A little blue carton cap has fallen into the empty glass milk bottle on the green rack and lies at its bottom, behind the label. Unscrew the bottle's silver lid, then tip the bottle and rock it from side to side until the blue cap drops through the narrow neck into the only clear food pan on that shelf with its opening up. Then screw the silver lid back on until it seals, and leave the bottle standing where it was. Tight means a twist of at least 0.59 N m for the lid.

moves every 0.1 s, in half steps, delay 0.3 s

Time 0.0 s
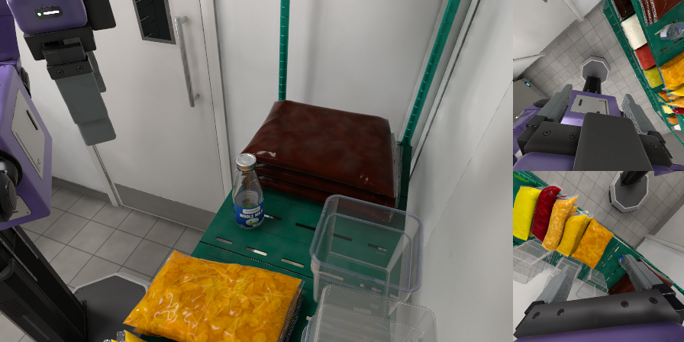C543 R459549329500600500460500592094e394540357 L415555440500600500540500408094e349541470

hold
R500502500499500502500
R500514500496500507500
R501536498492500516500e505502503
R501564498484500531500e508502508
R499592498474496543500e512504509
R497616497461492556500e517506513
R494632498448484565500e522508518
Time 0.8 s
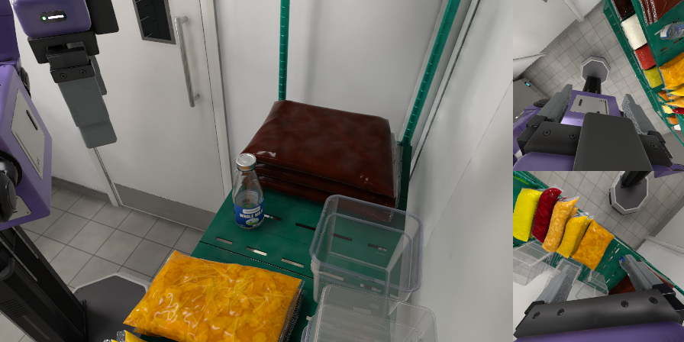C543 R459552329496600498460500592094e394540357 L415555440500600500540500408094e349541470

R494638500434472570500e525510521
R497636503422456570500e527510524
R508628510412438566500e526512526
R523620524408418559500e526512527
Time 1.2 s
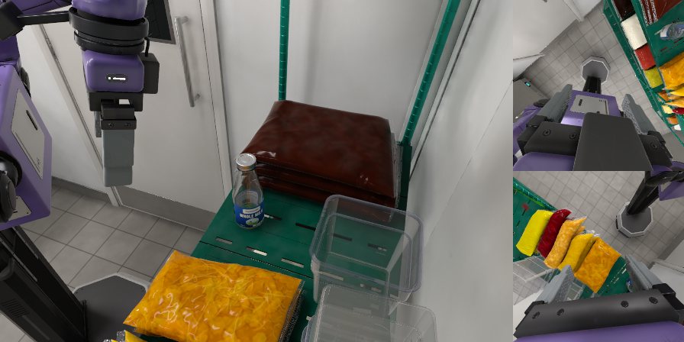C543 R458570328467592477455506589094e397541359 L415555440500600500540500408094e349541470

R540614544409396549500e523514529
R556610570418378538500e520512528
R563612599430366531500e518512525
R561616630446358525500e517512523
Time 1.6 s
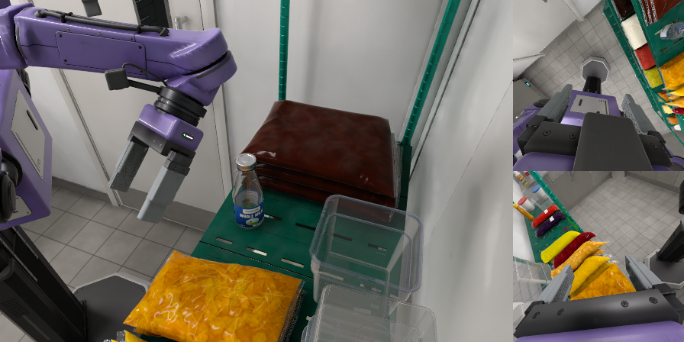C543 R459590330456554429425521562094e402543364 L415555440500600500540500408094e349541470

R547620653463358523500
R524620668477364523500
R500616667490376522500
R480604654498392522500
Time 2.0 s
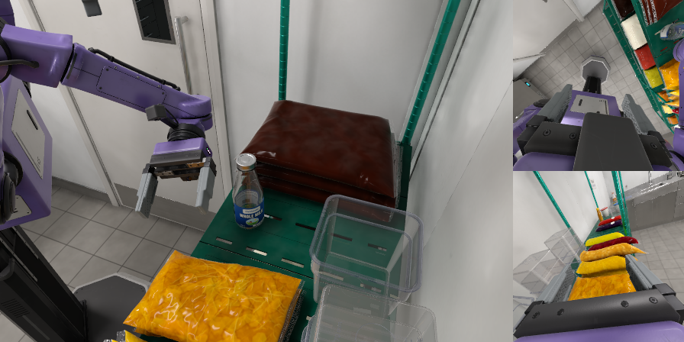C543 R469607345513516402402516489094e405545368 L415555440500600500540500408094e349541470

R469588628503412521500
R467566595504434518500
R474542559503458511500
R486522529
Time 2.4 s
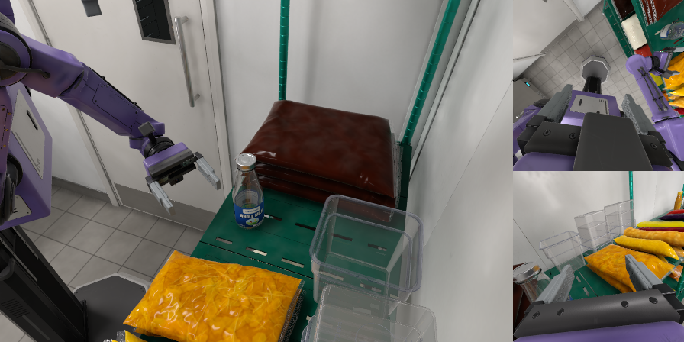C543 R470625370570515430429503430094e406547370 L415555440500600500540500408094e349541470

hold
hold
R500500500
hold
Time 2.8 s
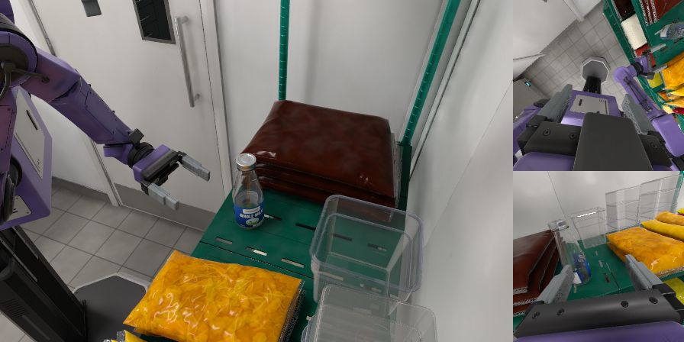C543 R466632380583520449448500415094e407547370 L415555440500600500540500408094e349541470

hold
R507504504500498500500 L500500500500522500500
R518514509500494500500 L500500500500546500500
R538528520500488500500e523518523 L500500500500586500500
R556542531500482500500 L501500502500616500500
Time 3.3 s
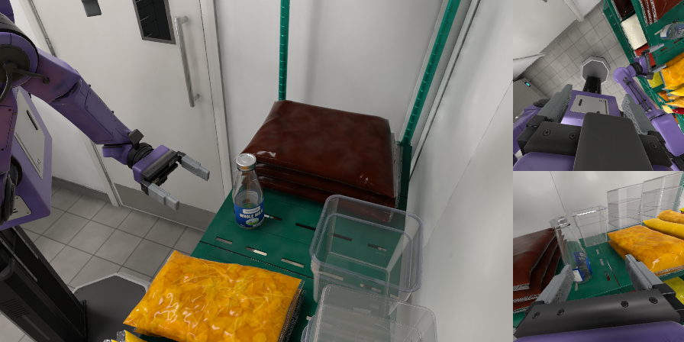C543 R466632380583521449448500415094e407547370 L415555440500600500538500408094e349541470

R568550539500478500500 L501500502500638500500e534518544
R570554539500478500500 L501500502500644500500
R560546532500480500500 L500500500500626500500e521512522
R545534524500484500500 L500500500500600500500e506504508
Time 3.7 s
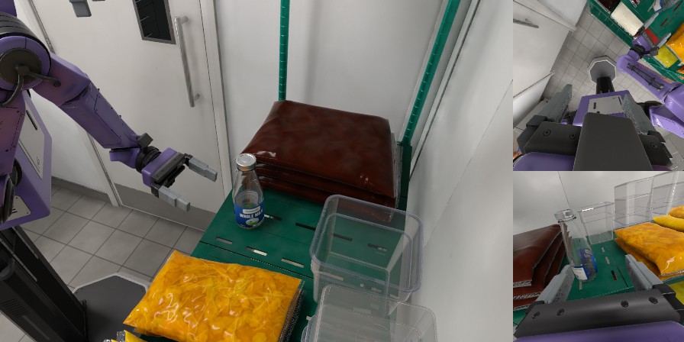C543 R473637384587521456455500411094e412551374 L415555440500600500486500401094e352543475

R526520513 L498500499500562500500
hold
L498500499500512500500
hold
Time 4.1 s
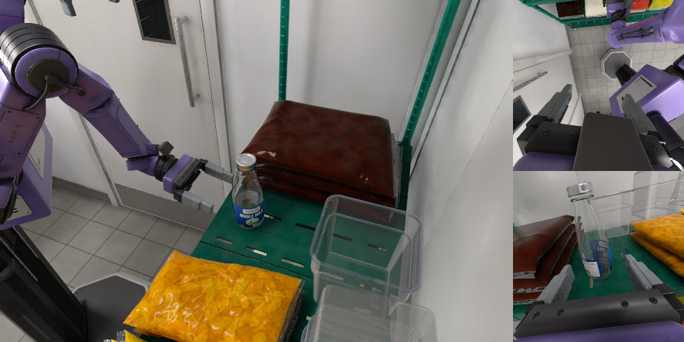C543 R481644389591521464463500407094e417556377 L415555441500600500432500426094e354544478

hold
L500500500
R502500501 L498498499500504500500
R507500498 L498498499500522500500e497498497
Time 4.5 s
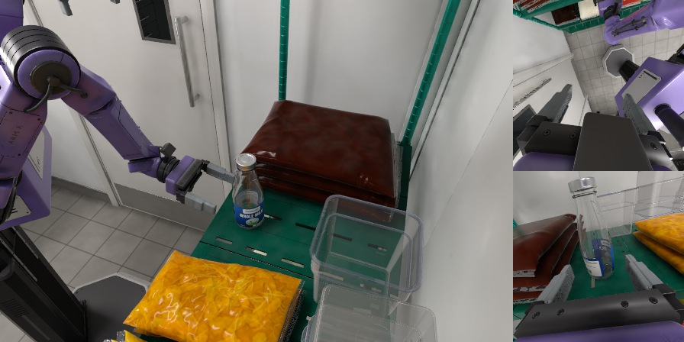C543 R482644389591521464463500407094e417556377 L415555441500600500429500430094e355544478

R518504494 L498498499500546500500
R537508487 L500500500500584500500e501500498
R555512479 L502500501500616500500e502502501
R571514473 L502500501500638500500e500500500
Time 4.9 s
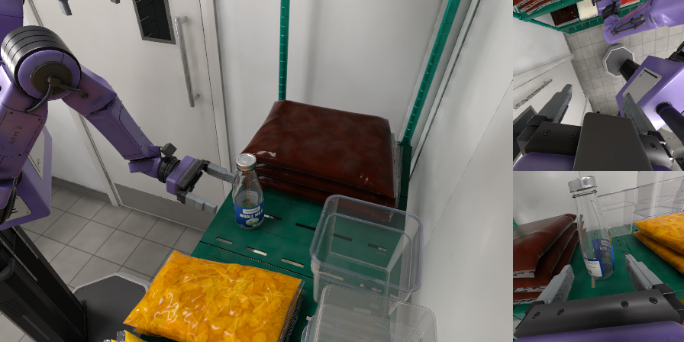C543 R483644389591521464463500407094e418556377 L415555440500600500423500436094e354544477

R578514469 L501500498500648500500e498500499
R576512470 L501500498500650500500e498500499
R567508472 L498500499500652500500e500500500
R551506478 L500500500500652500500e498500499
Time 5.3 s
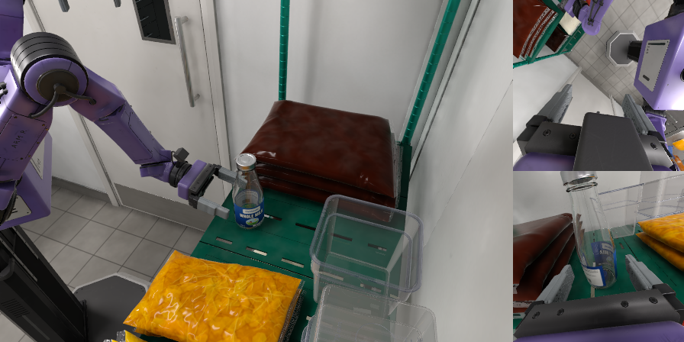C543 R492646385591521464463500407094e422559375 L415555440500600500400500497094e355544477

R537504485 L500500500500650500500e498500499
L500500500500628500500e500500500
L498500499500602500500e500502500
R502500501 L498500499500564500500
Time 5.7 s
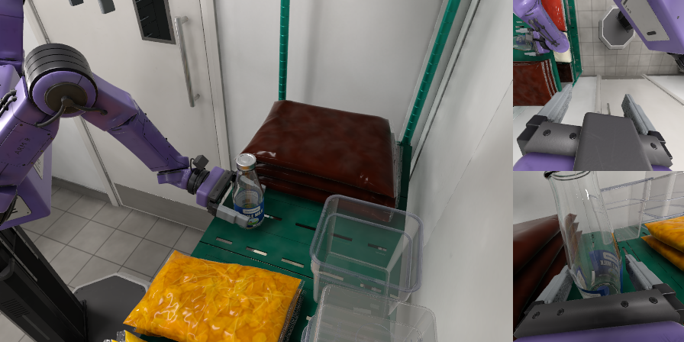C543 R501648381591521464463500407094e426562372 L415555440500600500429500571094e355544477

hold
hold
R500500500500500500460
R500500500500500500460
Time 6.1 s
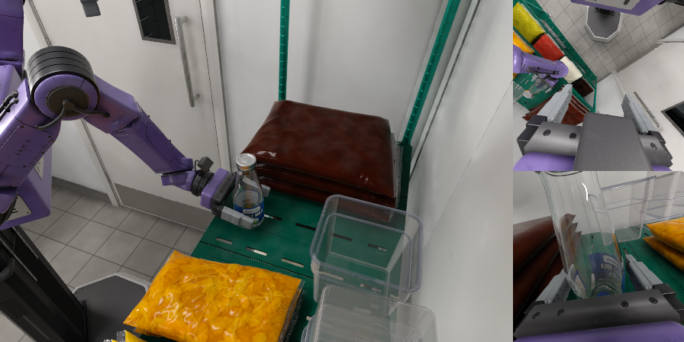C543 R503648381591521464463500407094e426562371 L415555440500600500467500594094e355544477

R500500500500500500460
R500500500500500500490
R500500500500500500490
R500500500500500500490
